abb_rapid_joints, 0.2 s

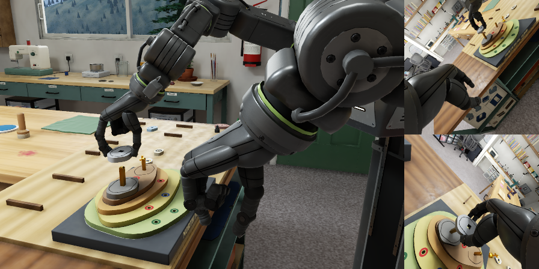R joints 109 1 -118 74 79 -73 99, 610 24 151, 0 0 -100, 92 -39 0, 39, tips 12 13 104, 20 64 106, 5 64 105, -8 34 52, -18 34 47. L joints 93 78 -87 100 105 -61 -23, 508 346 182, 0 0 -100, -73 68 0, 14, tips 12 -21 104, 13 -58 106, 6 -37 62, -8 -34 55, -18 -33 50. Torso joints 666. Base. Camera 599 630 366, -22 -93 -30, -97 23 1
T_ROB_R: MoveAbsJ [109.0,0.9,-118.1,73.8,78.6,-72.6,99.2], vmax, fine, tool0;
T_ROB_R: g_MoveTo 38.7;
T_ROB_R: Set_thumb [12.4,12.8,104.2];
T_ROB_R: Set_index [20.3,64.0,105.6];
T_ROB_R: Set_middle [5.3,64.0,105.0];
T_ROB_R: Set_ring [-8.2,33.9,51.8];
T_ROB_R: Set_little [-18.1,33.8,46.8];
T_ROB_L: MoveAbsJ [92.9,77.6,-87.2,100.1,105.5,-60.9,-23.4], vmax, fine, tool0;
T_ROB_L: g_MoveTo 13.9;
T_ROB_L: Set_thumb [12.2,-20.9,104.3];
T_ROB_L: Set_index [12.7,-58.3,105.7];
T_ROB_L: Set_middle [5.6,-36.6,62.0];
T_ROB_L: Set_ring [-8.1,-33.7,55.2];
T_ROB_L: Set_little [-17.7,-32.7,49.8];
Set_torso [666.1];
Set_base [0.0,0.0,0.0];

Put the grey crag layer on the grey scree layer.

T_ROB_R: MoveAbsJ [108.0,-1.2,-117.8,71.6,78.3,-72.7,99.5], vmax, fine, tool0;
T_ROB_R: g_MoveTo 24.2;
T_ROB_R: Set_thumb [13.4,17.3,104.5];
T_ROB_R: Set_index [20.0,61.2,105.4];
T_ROB_R: Set_middle [5.2,61.9,105.3];
T_ROB_R: Set_ring [-8.3,34.0,52.5];
T_ROB_R: Set_little [-17.9,33.9,46.9];
T_ROB_L: g_MoveTo 13.8;
T_ROB_L: Set_thumb [12.3,-20.7,104.3];
T_ROB_L: Set_index [12.6,-58.3,105.7];
T_ROB_L: Set_middle [5.5,-36.4,61.4];
T_ROB_L: Set_ring [-8.1,-33.8,54.7];
T_ROB_L: Set_little [-17.5,-32.7,49.9];
